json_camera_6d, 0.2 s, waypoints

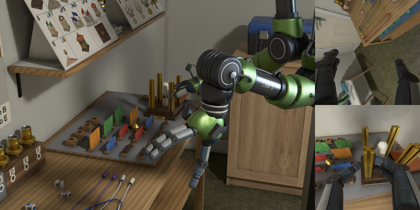R 61 -46 1921, -78 29 55, 42 -41 81, 27, tips 0 -22 146, 12 22 146, -12 21 147. L 36 136 1057, -62 78 -4, 63 53 57, 126, tips 0 75 145, 12 -74 147, -12 -74 147. Base. Camera 790, 0 -93 -37
{"right": {"position": [0.061, -0.046, 1.921], "rotation": [-0.463, -0.863, -0.203, 0.418, -0.415, 0.808], "gripper": 0.027, "thumb": [0.000, -0.022, 0.146], "index": [0.012, 0.022, 0.146], "middle": [-0.012, 0.021, 0.147]}, "left": {"position": [0.036, 0.136, 1.057], "rotation": [-0.469, -0.327, 0.821, 0.629, 0.529, 0.570], "gripper": 0.126, "thumb": [0.000, 0.075, 0.145], "index": [0.012, -0.074, 0.147], "middle": [-0.012, -0.074, 0.147]}, "base": [0.000, 0.000, 0.000]}

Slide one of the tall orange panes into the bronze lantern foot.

{"right": {"position": [0.061, -0.047, 1.921], "rotation": [-0.463, -0.863, -0.204, 0.418, -0.415, 0.808], "gripper": 0.029, "thumb": [0.000, -0.023, 0.146], "index": [0.012, 0.022, 0.146], "middle": [-0.012, 0.023, 0.147]}, "left": {"position": [0.036, 0.136, 1.057], "rotation": [-0.469, -0.327, 0.821, 0.629, 0.529, 0.570], "gripper": 0.126, "thumb": [0.000, 0.075, 0.145], "index": [0.012, -0.074, 0.147], "middle": [-0.012, -0.074, 0.147]}, "base": [0.000, 0.000, 0.000]}
